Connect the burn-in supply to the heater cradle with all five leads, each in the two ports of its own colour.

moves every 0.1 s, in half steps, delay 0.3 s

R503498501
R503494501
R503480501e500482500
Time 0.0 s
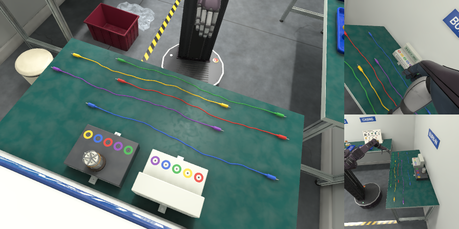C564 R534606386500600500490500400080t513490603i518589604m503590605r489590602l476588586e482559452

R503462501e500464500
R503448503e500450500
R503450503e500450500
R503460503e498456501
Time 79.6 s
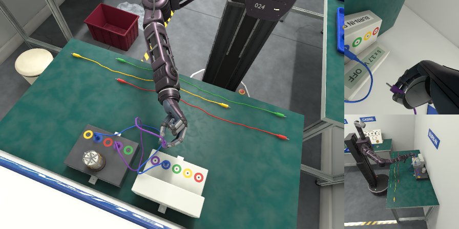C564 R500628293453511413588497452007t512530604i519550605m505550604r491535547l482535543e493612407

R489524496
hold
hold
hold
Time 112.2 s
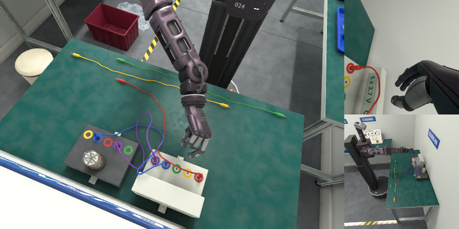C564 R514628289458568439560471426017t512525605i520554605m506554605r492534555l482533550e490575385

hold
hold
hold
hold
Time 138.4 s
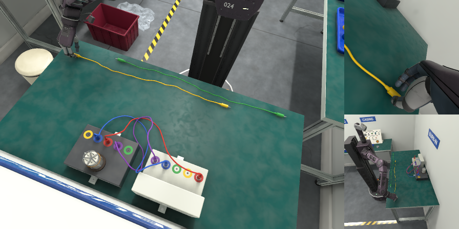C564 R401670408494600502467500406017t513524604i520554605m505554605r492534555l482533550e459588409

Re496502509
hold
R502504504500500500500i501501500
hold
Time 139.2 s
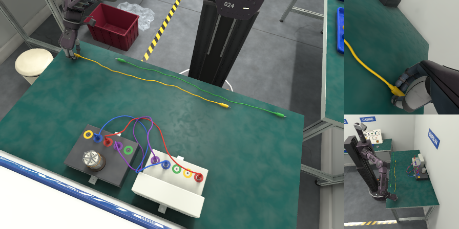C564 R401673408494600501467499406016t513525604i520554605m505554605r492534555l482533550e458590410

R503504501t500504500i500495500m500495500
Rt500499500m500500499
Ri500495500m500500499
Ri500494500
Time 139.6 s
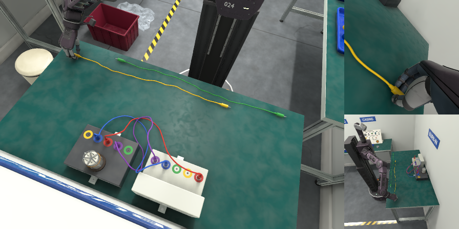C564 R401673408494600501467499406011t513527604i520552605m505550606r492534555l482533550e458590410

Rt501510497i499496498m500494498
Rt502520494i498493497m500490497r500500498l500500498
Rt503527490i497490495m499488495
Rt503524490r500500497
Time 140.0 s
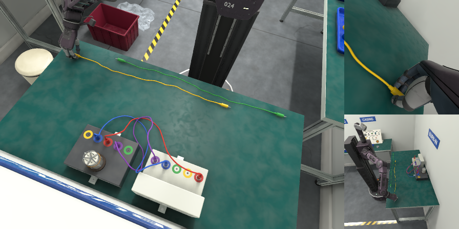C564 R401673408494600501467499406011t513525605i521548606m505550605r492534555l482533550e458590410

Rm499488494l500500498
Rr500500498
Rt503522491r500500498l501500498
hold
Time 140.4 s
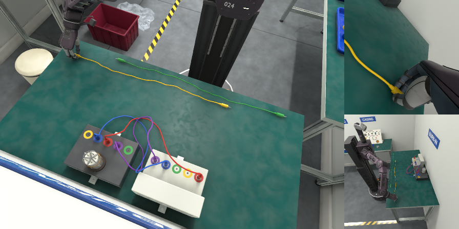C564 R402673408494600501467499406007t512529604i519549605m504549605r492533553l482533548e458590410

Rr500500498l500500498
hold
Rr500500498l500500498
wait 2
R501496502r499501499l500501499
R501484502
R503464501
R508438498
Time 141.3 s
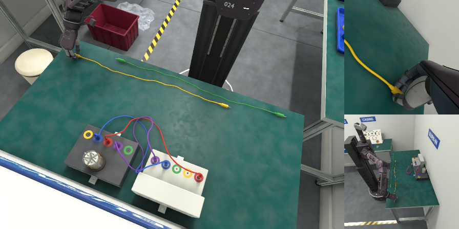C564 R401673408494600501467499406007t512529604i519549605m506548605r492533549l482533544e458590410

R520416495497502499500t502522491r500501499l500501499
R532398488494506496500e522416478
R543396474481516489500e522398495
R547402452463528480500e521400510
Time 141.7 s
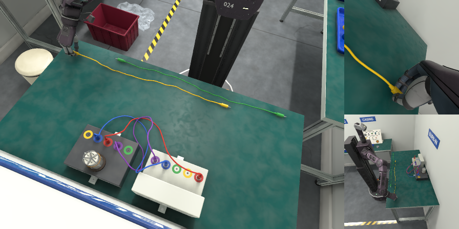C564 R401667408494600502467500406007t513529604i519549605m506548605r491534548l482534543e459586408

R545424426450536472500m499487493r500501500e518424513
R540446406446540469500e513450509
R536464390444542468500
R535472386444542470500
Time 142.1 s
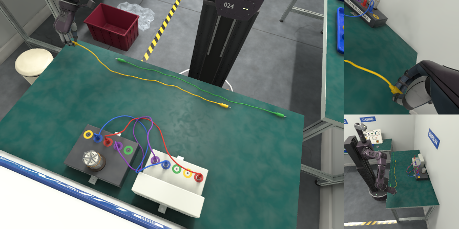C564 R409648403500600490457491410007t513529604i519549605m506548605r492535547l482535543e464568406

R536476385444540470500
R536476385444540470500
R536478385444542470500
R535478384444542470500e519508466
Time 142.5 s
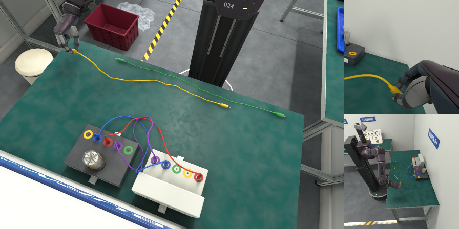C564 R416640382511588454432473432007t513529604i519549605m507548605r492536547l482535543e467559406

R537478383445542472500e544524424
R537478383445542472500e585542376
R539480382445542472500e622560356
R542480378444542470500i499491496m497486492e637568368
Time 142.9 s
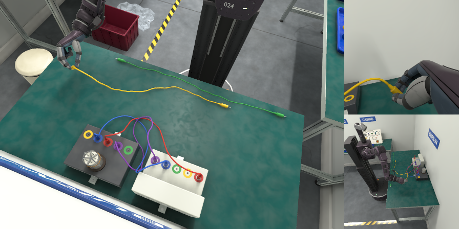C564 R422635359510563423412470464007t513529604i519549605m507548605r492536547l482535542e470558403

R540492379445542472500e636578396
R539510382445542472500e624588422
R536536399457534477500e598600446
R530556422476518488500
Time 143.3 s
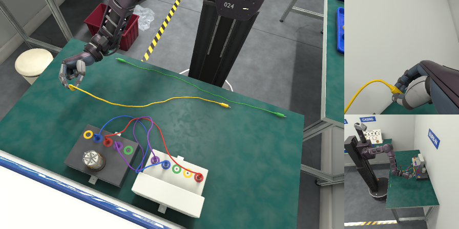C564 R428630336495532405402482499007t513529604i519548605m507548605r492536547l482535542e489568379

R520560450
R509550473498502501500
R505532488i499492497
R504514496
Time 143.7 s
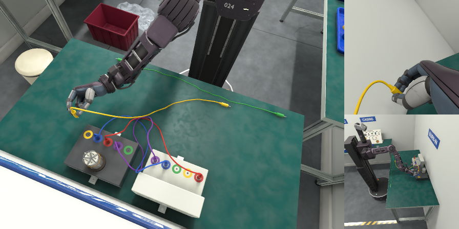C564 R435635316478507403402500522007t513528604i520548605m507548605r492536547l482535542e508585368

hold
hold
hold
Ri499493498m497486492
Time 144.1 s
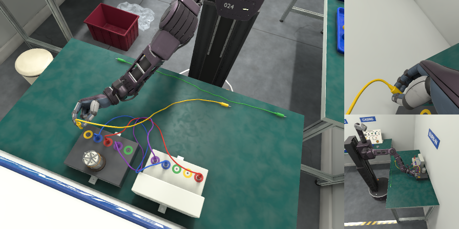C564 R436642312477506403403500523007t513528604i520548605m507548605r492536547l482535542e509593368

hold
R501496502
Ri498491497m502491496
Rt500523490m504493497
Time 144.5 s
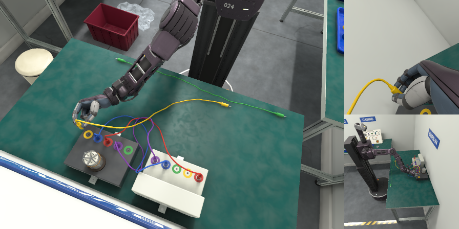C564 R436642312477506403403500523007t513528604i521549605m504547604r492536547l482535542e509593368

hold
Ri498490496m501490495
Rt500521491m499487493
hold
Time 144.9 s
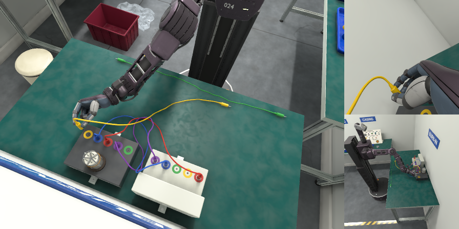C564 R436642312477506403403500523007t514529604i521550606m504547605r492536547l482535542e509593368

R502500504
R502512504504500503500m503489494
R502528504508500507500
R504540503511500508500
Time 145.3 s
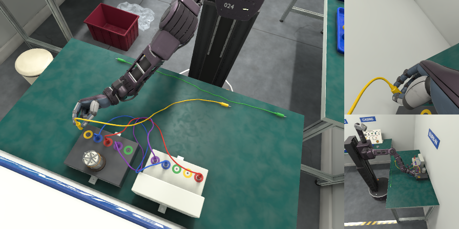C564 R436642312477506403403500523006t513529604i521549605m501547605r492536547l482535542e509593368

R504544503511500508500m499487493
R502540504507500505500
R502532504e501538506
R501522502e503530505
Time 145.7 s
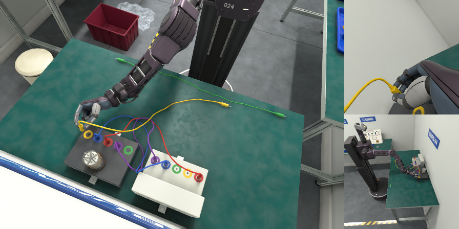C564 R436648312477510403403495523006t513529604i522549605m506548605r492536547l482535542e509597368

R503516501m503489494
R503512501
R503508501
R503506501m498487493
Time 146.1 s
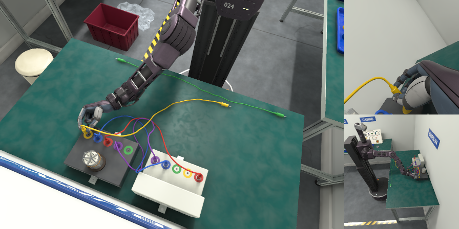C564 R435654313477512403403493523006t512529604i521549605m502547605r492536547l482535542e509604369

R503504501
hold
R503502501t503518492i497491496m503494497
Rt502509496
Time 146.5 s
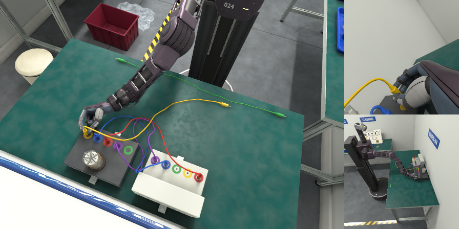C564 R435656312477511403403493523006t512529604i521548605m503548605r492536547l482535542e509607370

Rt500492505i500500502m502505505r500498508l501498508
Rt499493505m501503505
Rt499494504i500497501m501502504
Rt499498501i499497499m500501501l500500502
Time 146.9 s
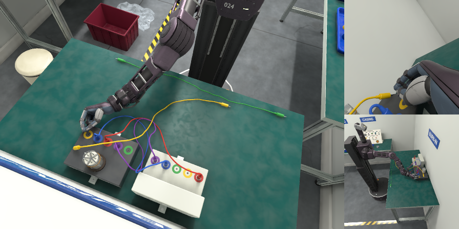C564 R436657312477512403403493523000t513542600i520545604m504539601r492536547l482535543e509607370

Rt500505498i498493497m500498498r500501498l500500498
Rt499501500i499496499m500500499r500500497
Rt499500500i499496499
Rm500501501r500500498l500500498
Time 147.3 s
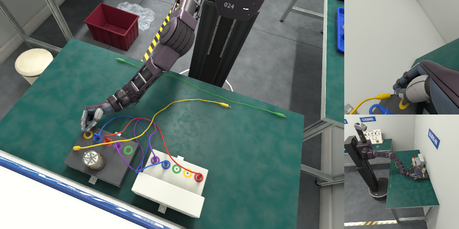C564 R436657312477512403403493523000t514539603i521545606m505540604r492534555l482533550e509607370

Rt499499500
hold
R503488501t499498500i499498499m500502501
R501466502t499493501i500502500m500507502r500500501l500500501
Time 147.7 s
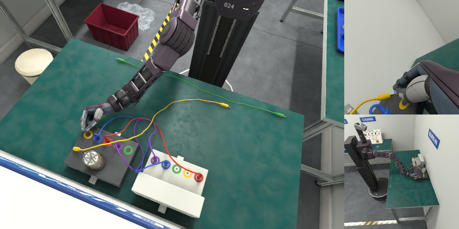C564 R436657312477512403403493523000t514540603i521545606m505540604r492534552l482533547e509607370

R503438505t499487501i500508500m500513502r500500503e498438487
R504414512t499485501i501510500m500515502r500500504e498408487
R504400530i500508500r500499502l500500501
R502398557r500500502l500500501
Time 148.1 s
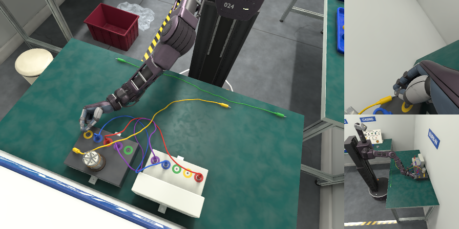C564 R435653313477512403403493523000t514538603i520546606m505542604r492534552l482533547e509605369

R503408586m500501500l500500501e495394507
R502428611t500500501i499500500l500500501e480408514
R502450624e482438513
R501462631m501499499l501500501e495468507
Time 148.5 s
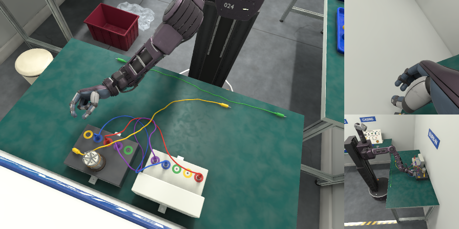C564 R436635320477512403403493523018t513524604i521555606m505555606r492534555l482533548e511587367

R504466628e497490504
R502468624e508522494
R499472622e554608473
R498474606e585690473
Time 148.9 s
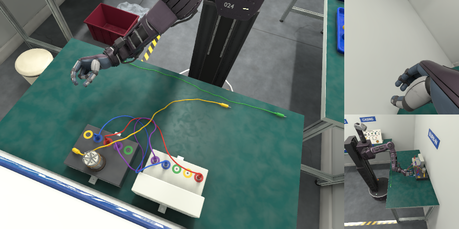C564 R436626343477512404403493523017t513524605i520554606m505554605r492534556l482533549e509574369

R504476588e583736501
R506480562e552700528
R505486542e526644538
R503494523e511580526
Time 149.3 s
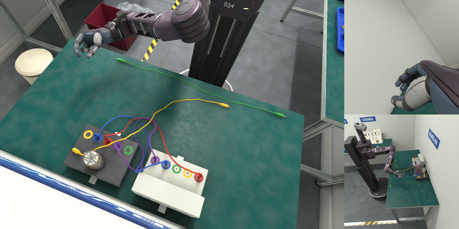C564 R435621365477513404403493523017t513525605i520554606m506554605r492534556l482533550e516590366

Re505536513
R503498501
hold
hold
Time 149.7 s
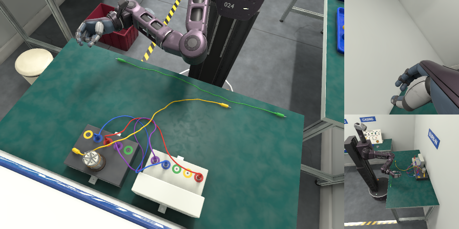C564 R436618372477512403403493522017t513525605i520554606m506554605r492534556l482533550e523619371

hold
hold
R502502499
hold
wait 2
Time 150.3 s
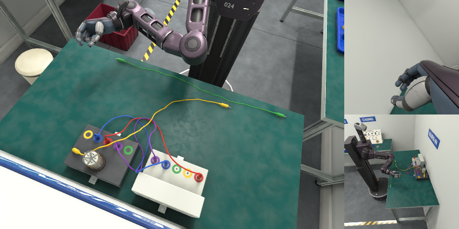C564 R436618372477512403403493522017t513525605i520554606m506554605r492534556l482533550e523620372

B501499500
B508493500
B518485500
B525480500
B523482500
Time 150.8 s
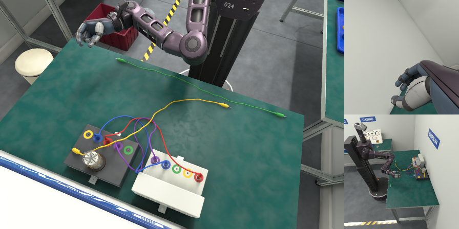C564 R436619372477512403403493522017t513525605i520554606m506554605r492534556l482533550e524620372

B513490500
hold
hold
hold
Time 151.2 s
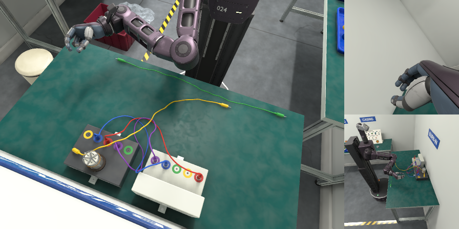C564 R427619365477512403403493522017t513525605i520554606m506554605r492534556l482533550e515620365

hold
hold
hold
hold
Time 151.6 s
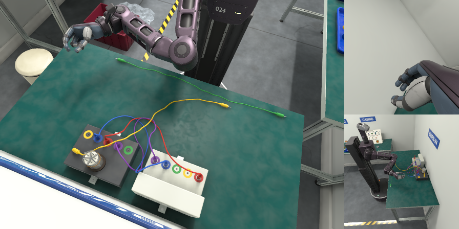C564 R428618365477511403403493522017t513525605i520554606m506554605r492534556l482533550e515620364

R503502483504498503500t500498500i500502500m500503501e502486495
R497506463509494504500e499472489
R494506447522482512500m500502500
R492506444533472517500e481544521
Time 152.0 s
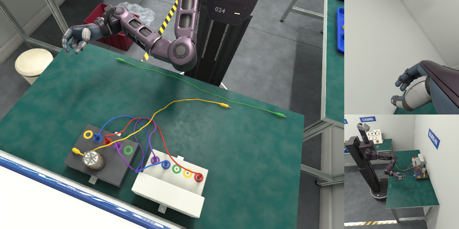C564 R427619365477512403403493522017t513525605i520554606m506554605r492534556l482533550e514620364

R491504437546462524500e469604554
R492506430551458526500e451634585
R492506426555456528500e424628608
R494508422555456528500e398602618
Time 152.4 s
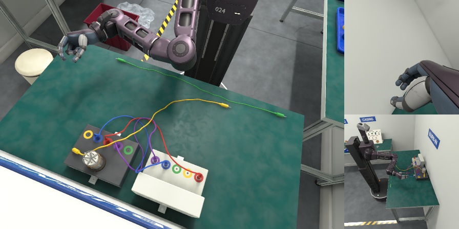C564 R426620356485522404402484511021t513523605i520556606m506556605r492534556l482533550e513620364

R496508421555454528500e379560615
R498510420554454527500e370518597
R498510420554454527500e372478571
R497514419551458526500e386450544
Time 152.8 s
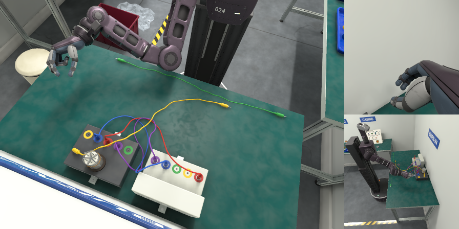C564 R424623343504554416408470476021t513523605i520556606m506556605r492534556l482533550e500642382

R497522410539466520500e412440520
R495536402525478514500e445444494
R499560400511488508500
R502578407
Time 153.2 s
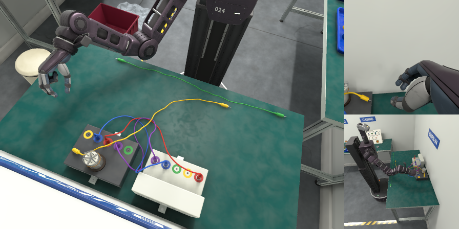C564 R424626328513581444426470440021t513523605i520556606m506556605r492534556l482533550e477641396

R510584426
R511576447
R511560468
R508542480
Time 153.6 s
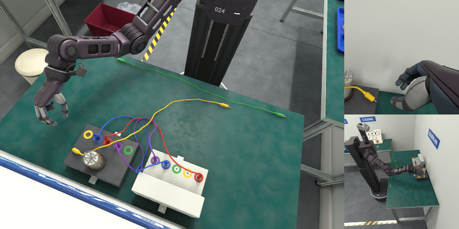C564 R423637310513589456435474429021t513523605i520556606m506556605r492534556l482533550e471633393

R504522491
hold
hold
R503498501
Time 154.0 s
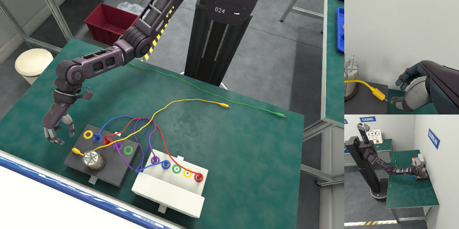C564 R424650302513588455435474429021t513523605i520556606m506556605r492534556l482533550e474633390

hold
R504498500t500501500i500499500m500499500
R507498496
R513500494500498500500
R518502491
R521504487499496498500
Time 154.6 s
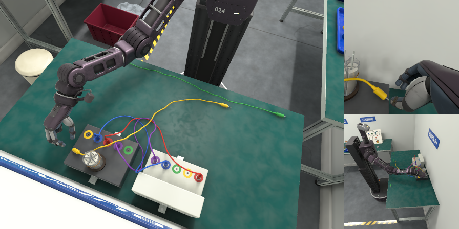C564 R424652302513588455434473429021t513523605i520556606m506556605r492534556l482533550e475633389

R521508485
R520512486499496498500
R515516486
R510518488
